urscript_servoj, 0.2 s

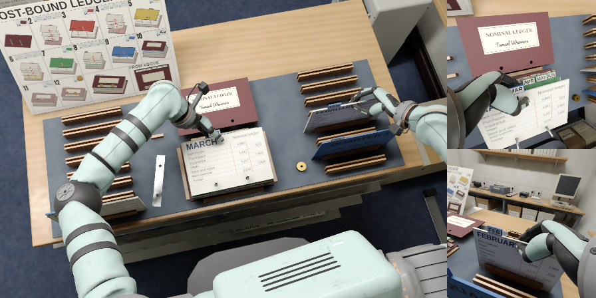R joints -3 67 -7 110 91 -39 37, 431 -335 133, 15 61 -78, 99 -9 12, 0, tips 15 43 98, 17 54 106, 3 54 105. L joints 58 31 -59 75 121 -90 107, 433 8 94, -66 -64 -40, -46 -8 88, 6, tips 15 -37 99, 18 -57 105, 4 -55 106. Torso joints 377. Base. Camera 57 90 1132, 32 -8 -95, -21 -98 1
servoj([-0.0547, 1.1630, -0.1160, 1.9214, 1.5946, -0.6779, 0.6458]) # right
rq_move(255) # right
set_thumb([0.015, 0.043, 0.098]) # right
set_index([0.017, 0.054, 0.106]) # right
set_middle([0.003, 0.054, 0.105]) # right
servoj([1.0159, 0.5400, -1.0340, 1.3143, 2.1077, -1.5762, 1.8592]) # left
rq_move(235) # left
set_thumb([0.015, -0.037, 0.099]) # left
set_index([0.018, -0.057, 0.105]) # left
set_middle([0.004, -0.055, 0.106]) # left
set_torso([0.377])
set_base([0.000, 0.000, 0.0000])

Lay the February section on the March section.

servoj([-0.0661, 1.1675, -0.1053, 1.9353, 1.5877, -0.6718, 0.6512]) # right
rq_move(254) # right
set_thumb([0.018, 0.057, 0.088]) # right
set_index([0.017, 0.047, 0.104]) # right
set_middle([0.004, 0.047, 0.103]) # right
servoj([1.0198, 0.5465, -1.0426, 1.3348, 2.0696, -1.5630, 1.8715]) # left
rq_move(213) # left
set_thumb([0.013, -0.028, 0.104]) # left
set_index([0.017, -0.055, 0.105]) # left
set_middle([0.004, -0.052, 0.105]) # left
